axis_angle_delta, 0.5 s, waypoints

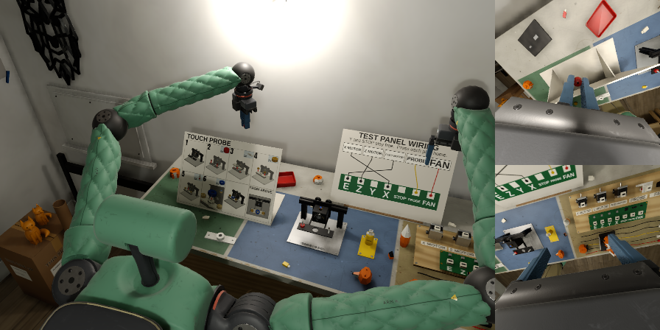R 638 -717 364, 0 0 -100, -12 -99 0, 110. L 829 -17 311, 0 0 -100, -70 -71 0, 14. Base. Camera -412 -417 1078, 76 25 -60, 27 -96 -5

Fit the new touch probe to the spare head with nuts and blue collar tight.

right position: 0.0 0.0 0.0
left position: -8.7 -12.2 0.3; rotation: -0.82 0.49 -0.27 0.2; gripper: 0.9
base: 0.0 0.0 0.0
